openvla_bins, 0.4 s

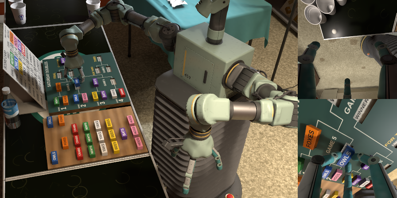R -357 -95 1955, 7 80 60, 96 -22 17, 25, tips 0 -25 147, 15 11 145, -15 11 145. L 131 210 1156, -4 78 63, -65 -50 57, 142, tips 0 82 147, 71 -41 147, -71 -41 147. Base. Camera 1928, 5 -78 -63

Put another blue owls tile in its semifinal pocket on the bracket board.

128 129 129 128 128 128 18 128 128 128 128 128 128 128 128 128 128 128 128 128 128 128 255 128 128 128 128 128 128 128 128 128 128 128 128
